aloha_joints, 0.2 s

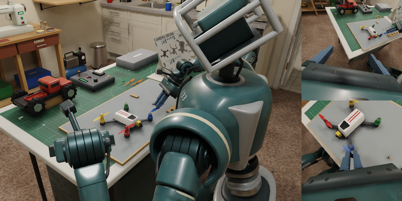R joints 83 97 -93 139 -93 47 -6, 350 -263 95, 40 43 -81, 73 -68 0, 11. L joints -8 57 58 143 -72 90 -2, 303 282 268, 59 -56 -58, -69 -72 -1, 110. Torso joints 326. Base. Camera -73 654 674, 39 -78 -48, -89 -45 1
[-0.148, 0.987, 1.005, 2.497, -1.251, 1.564, -0.037, 1.00, 1.450, 1.690, -1.622, 2.426, -1.631, 0.817, -0.101, 0.10, 0.326, 0.000, 0.000, 0.000]

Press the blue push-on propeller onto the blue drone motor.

[-0.148, 0.988, 1.006, 2.497, -1.250, 1.564, -0.037, 1.00, 1.448, 1.687, -1.619, 2.418, -1.597, 0.821, -0.155, 0.00, 0.326, 0.000, 0.000, 0.000]
